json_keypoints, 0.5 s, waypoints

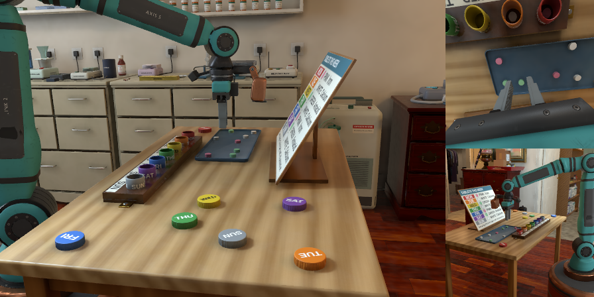R 603 90 851, 0 0 -100, 17 98 0, 30. Camera 489 -1068 1091, 9 96 -26, 99 -10 -3
{"arm": {"points": [602.9, 90.4, 971.1, 598.3, 65.8, 851.2, 606.9, 114.6, 851.1]}}

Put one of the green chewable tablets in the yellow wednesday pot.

{"arm": {"points": [638.4, 79.9, 928.3, 634.4, 55.0, 808.4, 643.1, 103.8, 808.2]}}
